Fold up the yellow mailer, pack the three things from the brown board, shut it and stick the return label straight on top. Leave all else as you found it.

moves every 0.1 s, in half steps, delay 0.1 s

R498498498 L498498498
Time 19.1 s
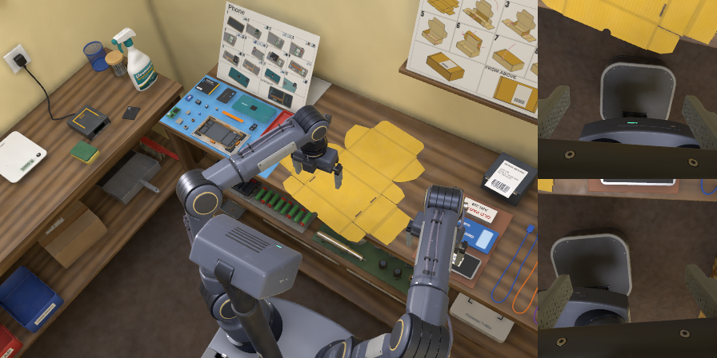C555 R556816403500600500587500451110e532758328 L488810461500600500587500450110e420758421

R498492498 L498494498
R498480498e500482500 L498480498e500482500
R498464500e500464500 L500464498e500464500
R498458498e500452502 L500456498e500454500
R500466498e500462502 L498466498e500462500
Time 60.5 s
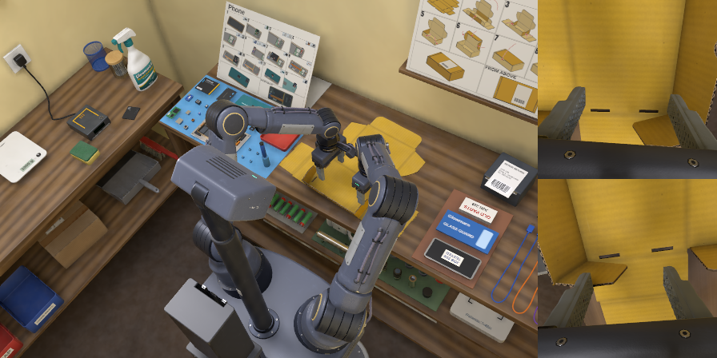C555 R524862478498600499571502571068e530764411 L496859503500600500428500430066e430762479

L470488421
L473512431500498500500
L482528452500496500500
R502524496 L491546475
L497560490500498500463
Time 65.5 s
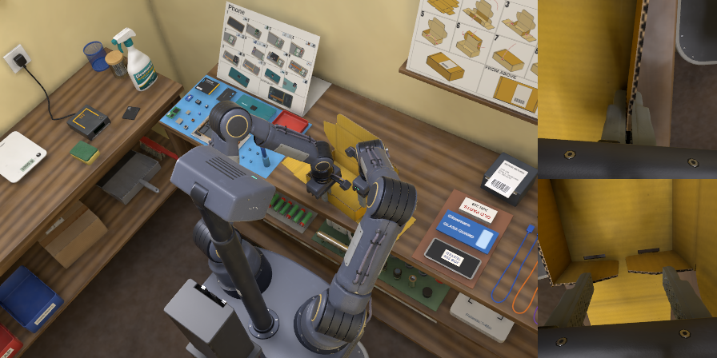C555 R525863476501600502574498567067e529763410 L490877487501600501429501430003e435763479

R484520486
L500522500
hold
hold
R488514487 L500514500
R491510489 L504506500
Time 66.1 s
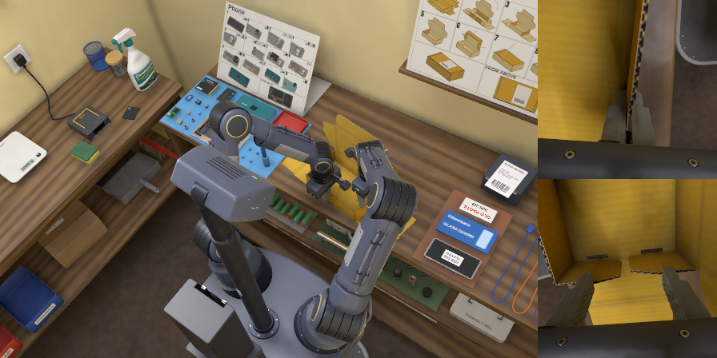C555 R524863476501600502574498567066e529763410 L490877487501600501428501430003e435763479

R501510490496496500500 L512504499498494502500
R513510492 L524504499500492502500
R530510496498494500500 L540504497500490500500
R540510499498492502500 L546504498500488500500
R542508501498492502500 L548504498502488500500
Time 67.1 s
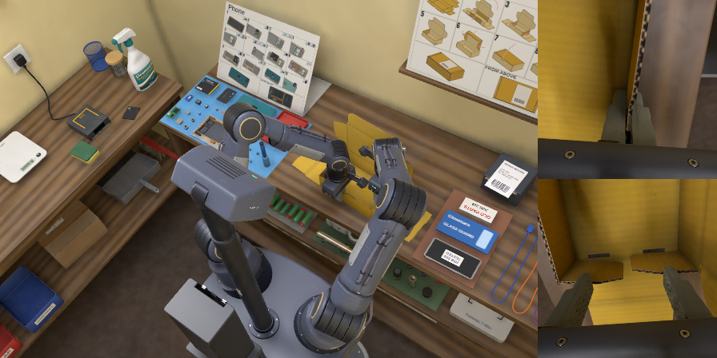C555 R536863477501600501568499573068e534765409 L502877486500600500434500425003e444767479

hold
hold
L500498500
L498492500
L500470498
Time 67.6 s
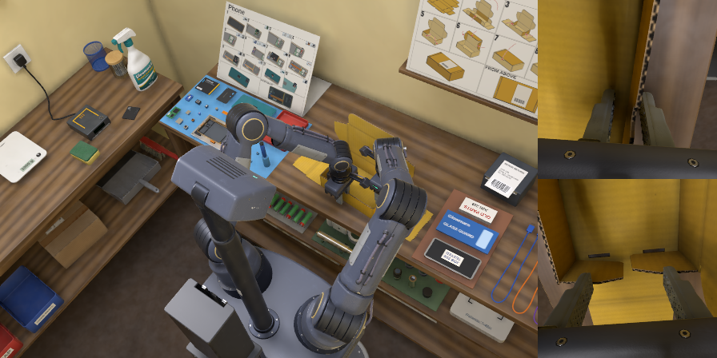C555 R537863477501600501568499573068e535765409 L503878486500600500435500424024e445767479

L500444498500498500500
L495416507500488500500
L482402520500476500500
L456420550500456500500
L429448579498438500476
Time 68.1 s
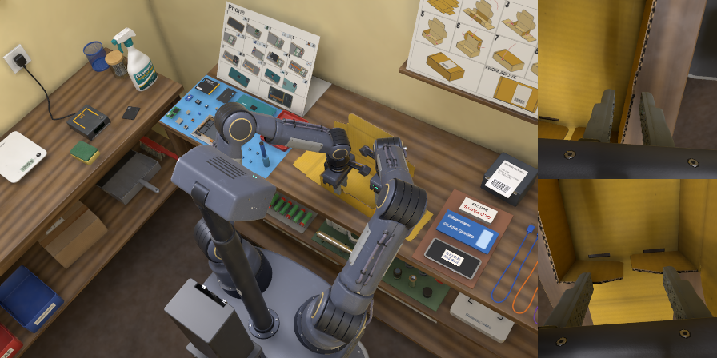C555 R537863477501600501568499573068e535765409 L501860489500600501445501417024e434760474

L416478601498428500500
L414494607500428500500
L421506610500428500500
L425514614500428500500
L435522611500428500500
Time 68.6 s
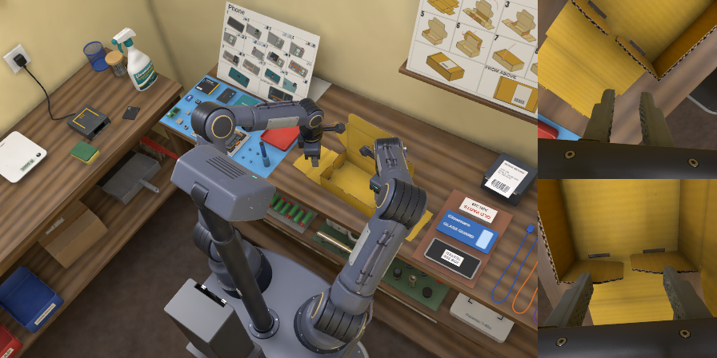C555 R537863477501600501568499573068e535765409 L482856513500600500498500400024e425759476

L442528604502428500500
L454536588502428502500
L468544564502430502500
L484544534500440500500
L494540515500452500500
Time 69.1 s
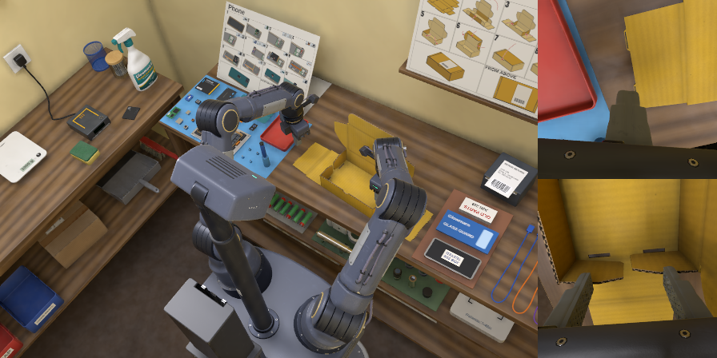C555 R537863477501600501568499573068e535765409 L469865538500600500562500422000e428766486

L500522502502474500500
L502508498
hold
L500498498500500500500
L500502498
L502514500
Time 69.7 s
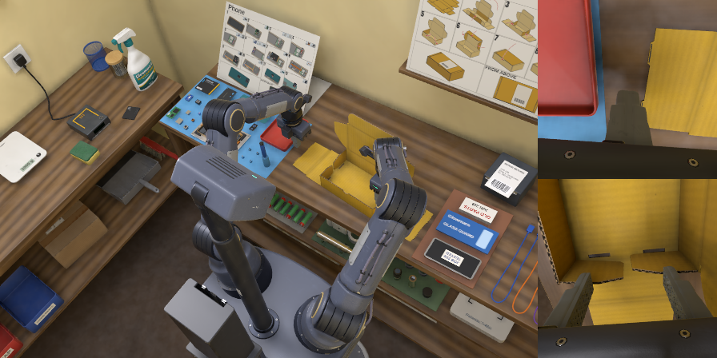C555 R537863477501600501568499573068e535765409 L468870539500600500574500433000e429767486

L502528500
L502534500500502500500
L502534500
L504528498
L505522495
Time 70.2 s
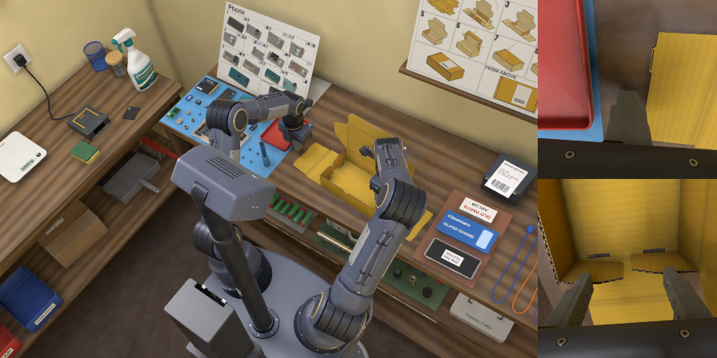C555 R537863477501600501568499573068e535765409 L469877539500600500574500433000e432771489

L507512491
L511504489
L514502484
L514500486
L513492488
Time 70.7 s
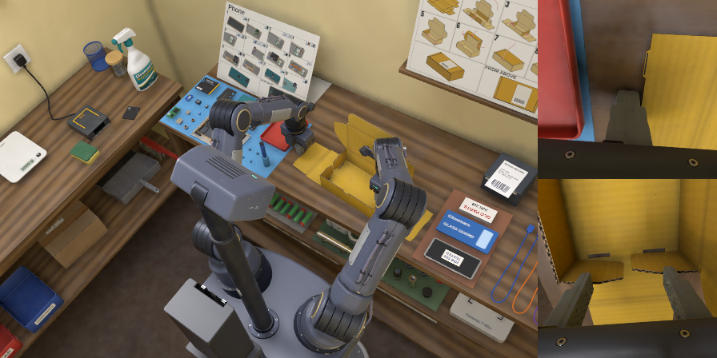C555 R537863477501600501568499573068e535765409 L471879537500600500574501433000e433771489

L509482491
L513464488
L516452484
L523444477
L525448477
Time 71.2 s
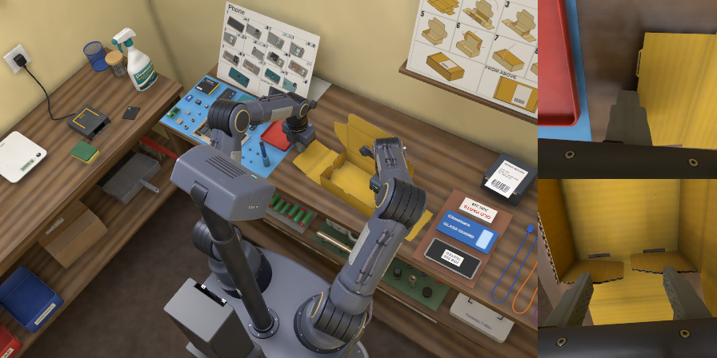C555 R537863477501600501568499573068e535765409 L472873536499600501574501433000e432768486

L507482495
L482522516
L471554526
L476560521
L491546507
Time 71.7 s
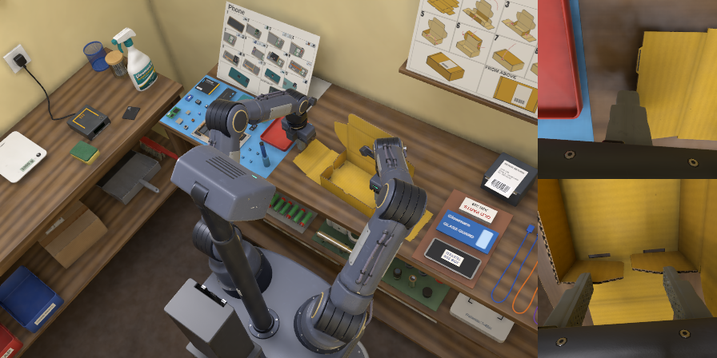C555 R537863477501600501568499573068e535765409 L471874537500600500574500433000e432770488

L503520496498500496500
L512504486484500482500
L516494484472500467500
L516480484465500460500
L520464479467500464500
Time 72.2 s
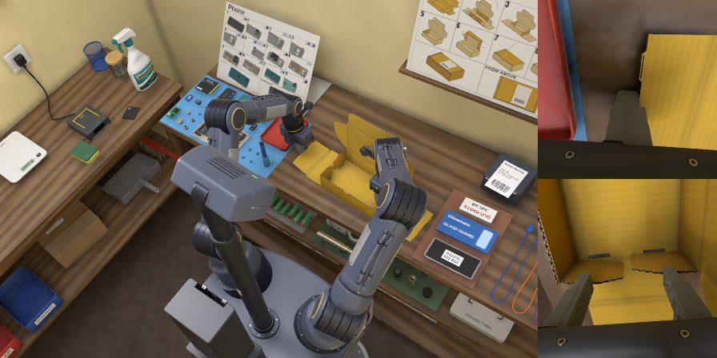C555 R537863477501600501568499573068e535765409 L472878536511599490573485434000e427773492

L525446475475500473500
L533432470484502482500
L538426465
L544426460498500496500
L549434454
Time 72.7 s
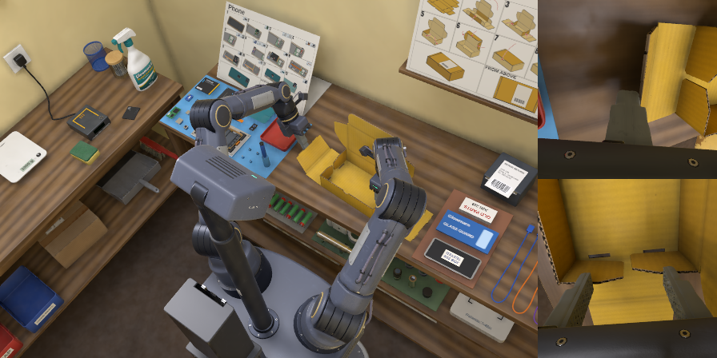C555 R537863477501600501568499573068e535765409 L479863530531591472567458438000e419771491

L551446452500500500522
L549464454
L545480456500500500540
L536500465500500500540
L529514472500500500537
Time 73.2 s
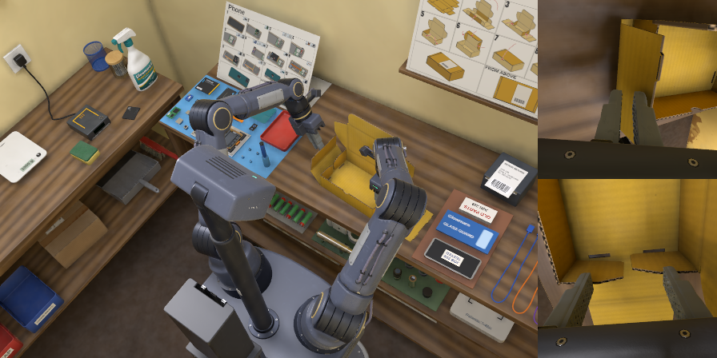C555 R537863477501600501568499573068e535765409 L489853520531591472567458439018e421766486

L525524477
L525530477
L527534475
L527538473
L523540475505500505500
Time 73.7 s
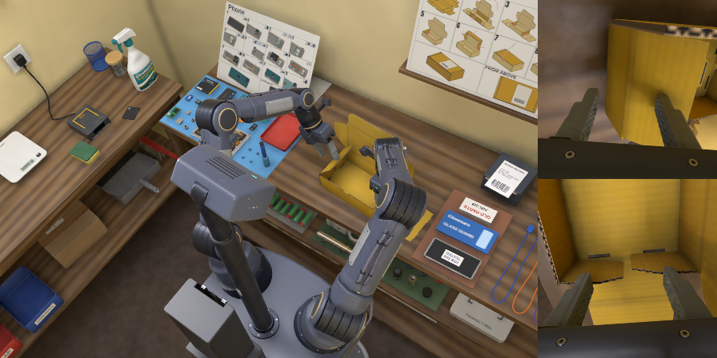C555 R537863477501600501568499573068e535765409 L497860513532590471567457439054e426768487

L520540479509500511500
L514534484516500518500
L509524491523500525493
L503518496528500529500
L498514500528500529481
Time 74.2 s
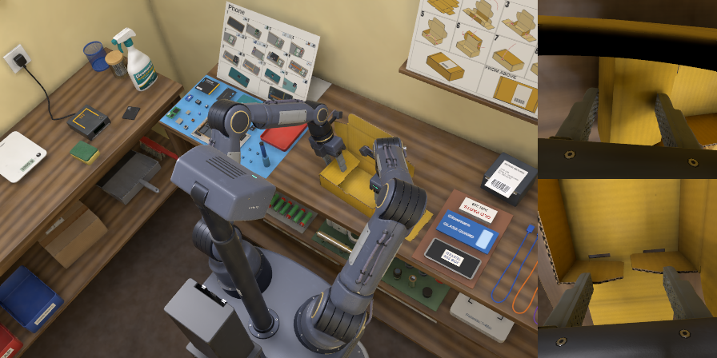C555 R537863477501600501568499573068e535765409 L501868510521596481571472435055e435767485

L495514505525500527500
L493514507521500524485
L493514505512500513500
L494516503504500503497
L492516503
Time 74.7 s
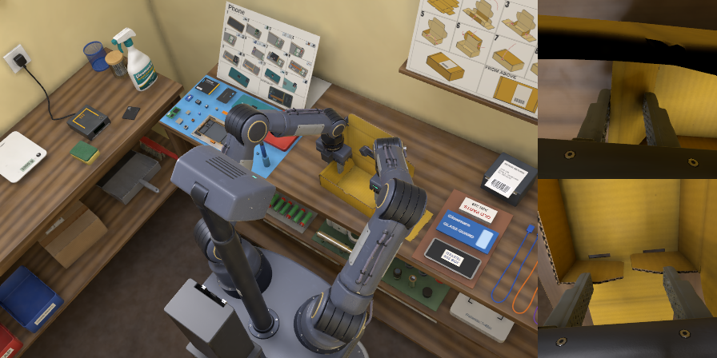C555 R537863477501600501568499573068e535765409 L500871511501600500574500433029e446766477

L494512503500500500472
L495502505
L493500505
L491500507
L491500507
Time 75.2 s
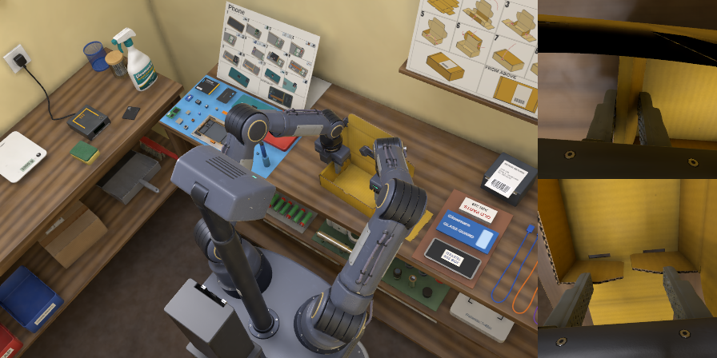C555 R537863477501600501568499573068e535765409 L498872512502600500573498432017e445766478

hold
L494502503
hold
hold
L496510500500500502497
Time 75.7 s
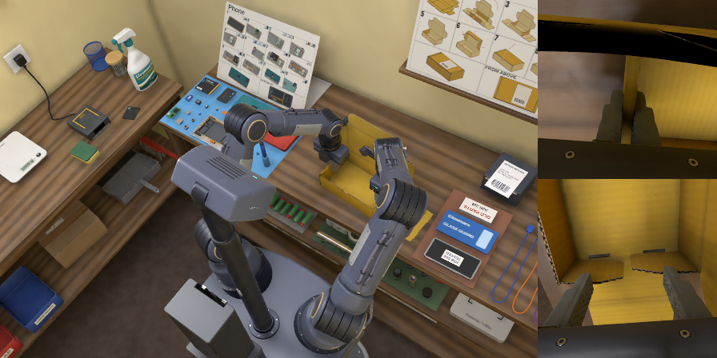C555 R537863477501600501568499573068e535765409 L498872513501600500574500432009e445766478

L496518500
L496526500
L496534502
L496542502498498500507
L496540500
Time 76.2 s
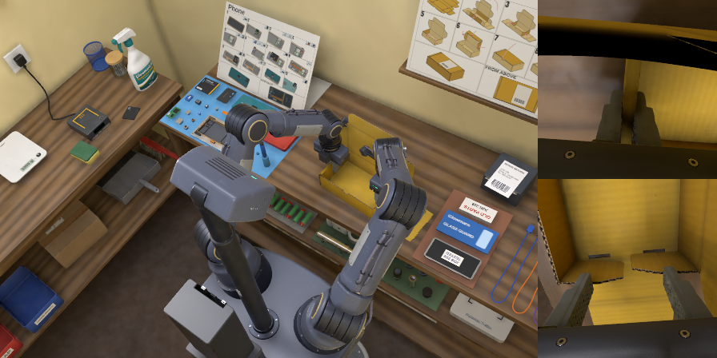C555 R537863477501600501568499573068e535765409 L498874513501600501573500432010e445767478

L496530500
hold
hold
hold
R498512496 L496510500500498500490
R496506498
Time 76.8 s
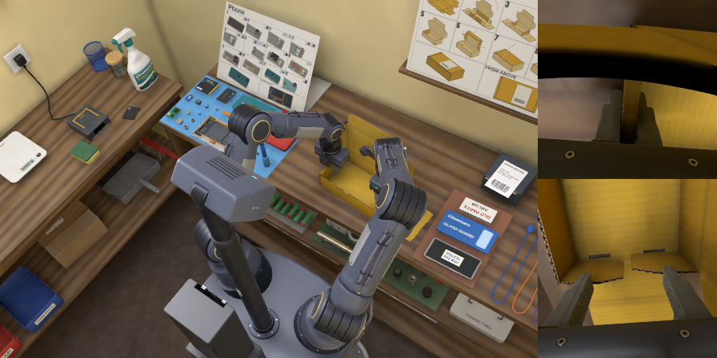C555 R537864477501600501568499573068e535765409 L498877513501600500574500432010e447769479

R496496498
R498482496500502500500
R507468491500510502500
R520460483500524502460
R539466469500544504460
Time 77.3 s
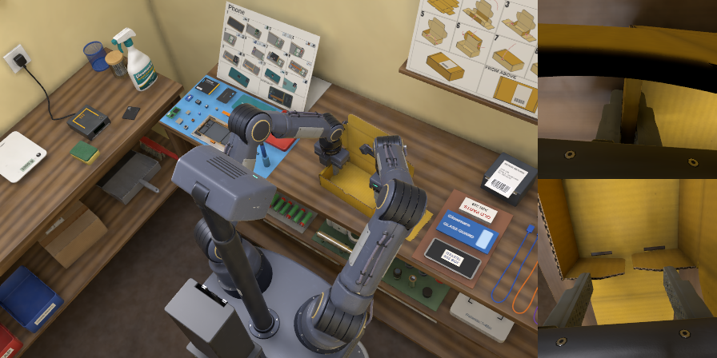C555 R538859476500600500571500570069e534763406 L498877513501600501574500432009e447768479

R553478457501560506460
R560490450499568508500
R560496450499568508460
R560500448499568506460
R558504449501568506471
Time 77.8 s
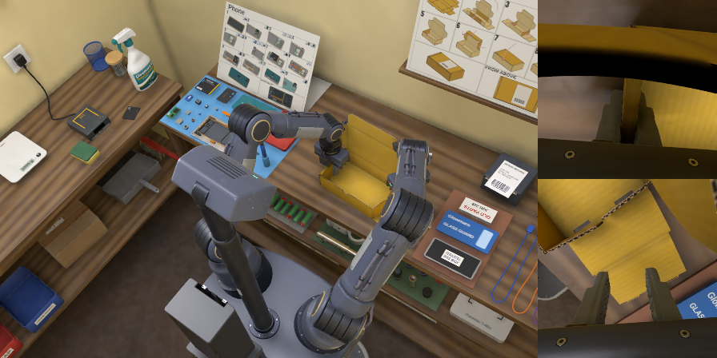C555 R552855465494600502597505523029e536760396 L498877513501600501574500432009e447768479

R554508449501568506500
R552512449499568506500
R539520459499568506500
R526528469501568506500 L496506498
R510530481501568506500 L496504498498500500500
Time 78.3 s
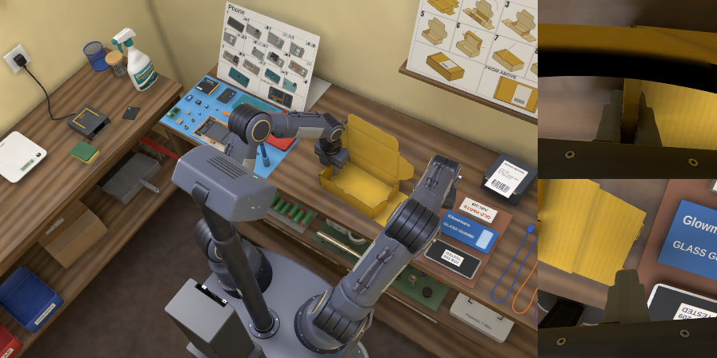C555 R564859453491599506593511464000e538759391 L498877513501600501574500433009e447768479

R501528490501564508500 L496500498496500497500
R496532497503542512500 L496498500491500491500
R498534498510516513500 L496498500486500488500
R494532501514502514500 L498498500486500486500
R491526505514500514500 L498498498488500487500
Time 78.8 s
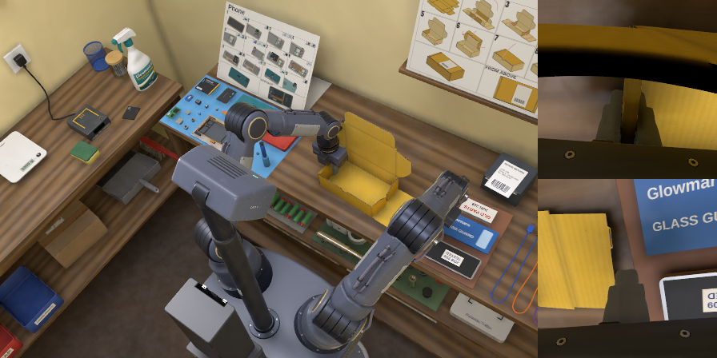C555 R565866452486598513572519433000e540761391 L497877513506600496573493433009e443769482

R482516514516498516500 L498498498491500493500
R473508523518498518500
R471496524516500518500 L500500500504500503500
R474486521512500513500 L500500500511500511500
R474474521507500507500 L500500496514500514500
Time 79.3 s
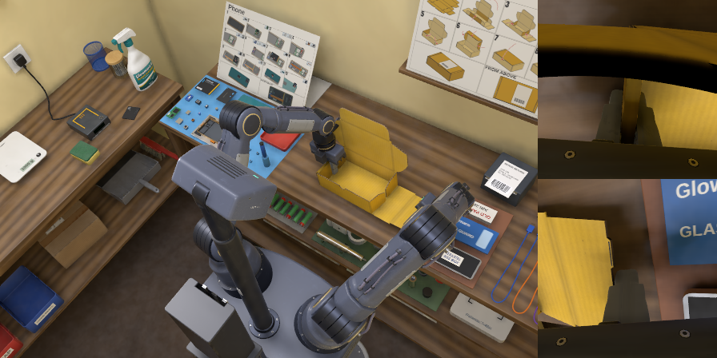C555 R561870456472593526568538437000e546765389 L497877513510599491573486433009e440769484

R469464526 L503500494512500513500
R463450531 L503504494507500507500
R460442535 L502508496502500504500
R452444538
R449450543500500500522
